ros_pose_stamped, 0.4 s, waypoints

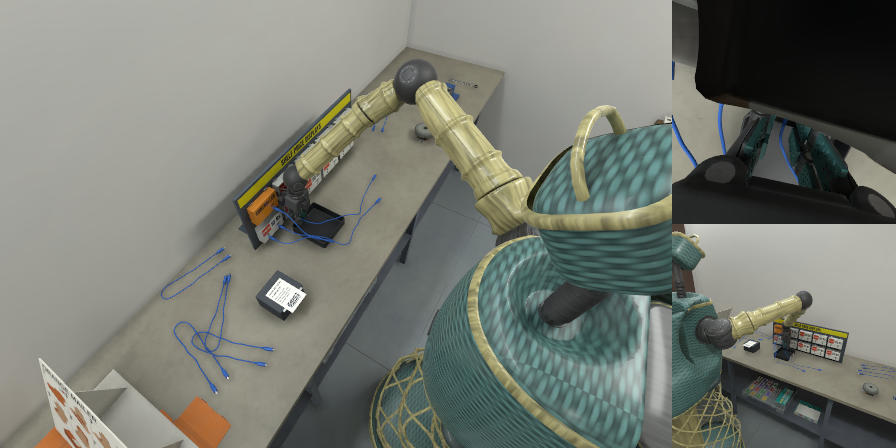R 809 -276 854, 11 -1 -99, -4 -100 1, 26. Base. Camera 228 337 1912, 33 -49 -81, -86 -51 -4
pose: {position: {x: 0.8089, y: -0.2757, z: 0.8543}, orientation: {x: 0.998, y: -0.018, z: 0.055, w: 0.004}}
gripper: {position: 0.0256}
base: {forward: 0.0000, left: 0.0000, turn_left: 0.000}

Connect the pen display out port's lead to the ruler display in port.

pose: {position: {x: 0.7553, y: -0.2857, z: 0.9235}, orientation: {x: 0.997, y: -0.060, z: 0.056, w: 0.005}}
gripper: {position: 0.0336}
base: {forward: -0.0001, left: 0.0000, turn_left: 0.000}
